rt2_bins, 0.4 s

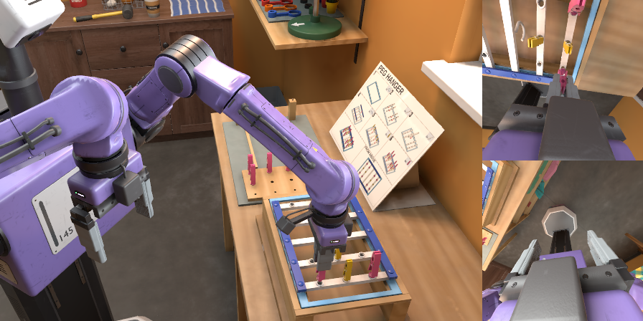R 345 -97 424, 0 0 -100, 0 -100 0, 94. L 571 190 190, 0 0 -100, 62 -78 0, 13. Base. Camera 752 -411 910, -42 68 -60, 86 51 -2

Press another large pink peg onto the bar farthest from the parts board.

0 128 128 128 128 128 128 0 128 128 117 128 128 128 255 128 128 128
